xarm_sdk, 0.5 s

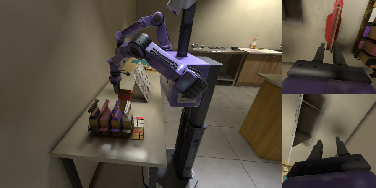R 439 -420 1134, 0 0 -100, 89 46 0, 44. L 452 -112 1000, -3 0 -100, 23 97 0, 31. Base. Camera 330 764 1440, -5 -88 -47, -100 5 2
right.set_servo_cartesian([438.8, -420.4, 1134.4, -179.9, -0.3, 117.2])
right.set_gripper_position(399)
left.set_servo_cartesian([451.5, -112.2, 1000.3, -179.8, -1.7, 166.5])
left.set_gripper_position(277)
base.move(0.0, 0.0, 0.0)

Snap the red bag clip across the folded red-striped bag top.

left.set_servo_cartesian([428.8, -104.7, 992.6, -180.1, 0.4, 166.5])
left.set_gripper_position(213)
